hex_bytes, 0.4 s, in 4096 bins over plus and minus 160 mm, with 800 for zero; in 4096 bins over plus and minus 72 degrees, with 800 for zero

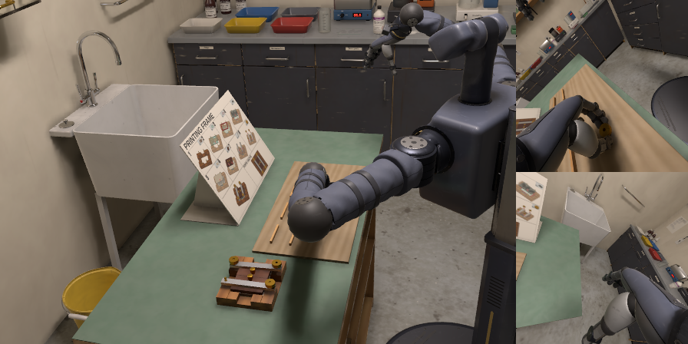R 365 674 1831, 0 100 0, -66 0 76, 96, tips 15 -12 123, 21 106 124, 4 106 125, -13 107 122, -28 104 102. L 142 942 1354, 0 100 0, -44 0 -90, 21, tips 15 -28 124, 24 -65 125, 6 -63 126, -10 -40 66, -21 -39 60. Base. Camera 966, -4 50 87, 100 8 0

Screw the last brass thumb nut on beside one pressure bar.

800800800800800800000800800800800800800800800800800800800800800800800800800800800800D2D8027E77F980280A8038008057FA800800800800800800800800800
